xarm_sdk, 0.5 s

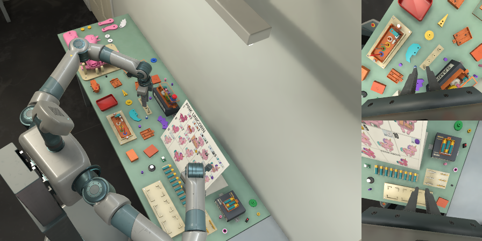R 391 -450 967, 0 0 -100, -20 -98 0, 22. L 626 151 904, -1 0 -100, 83 56 -1, 29. Base. Camera -102 -816 2421, 42 40 -81, 72 -69 4
right.set_servo_cartesian([390.5, -449.7, 967.3, -179.8, 0.2, -11.5])
right.set_gripper_position(144)
left.set_servo_cartesian([626.0, 150.7, 904.3, -179.5, -0.5, 124.2])
left.set_gripper_position(193)
base.move(0.0, 0.0, 0.0)

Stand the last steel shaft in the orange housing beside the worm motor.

right.set_servo_cartesian([390.6, -449.3, 967.5, -179.8, 0.1, -11.5])
left.set_servo_cartesian([640.9, 144.3, 881.4, -180.0, -0.1, 120.1])
base.move(0.1, 0.0, 0.0)
